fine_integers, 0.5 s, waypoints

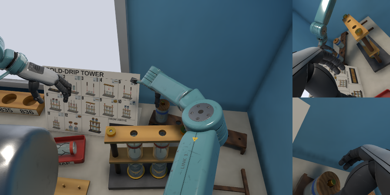R 679 -216 181, 0 0 -100, 89 -46 0, 76, tips 15 2 125, 24 92 125, 7 92 125. L 473 131 352, 0 0 -100, -31 95 0, 60, tips 15 -9 124, 24 -84 125, 7 -85 125. Base. Camera 15 -220 894, 68 8 -73, 12 -99 1
67915,-21568,18134,-26811,-16354,-3,7562,1509,156,12462,2363,9222,12515,656,9212,12500,47259,13088,35208,4885,-31000,-9,5999,1465,-922,12389,2416,-8386,12521,662,-8457,12477,0,0,0

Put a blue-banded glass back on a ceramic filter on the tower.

67988,-21771,14455,-26831,-16368,-47,7116,1508,348,12462,2362,8925,12515,656,9019,12500,47301,13053,35191,4860,-31009,-16,6031,1477,-893,12387,2413,-8409,12521,658,-8480,12480,3,1,1
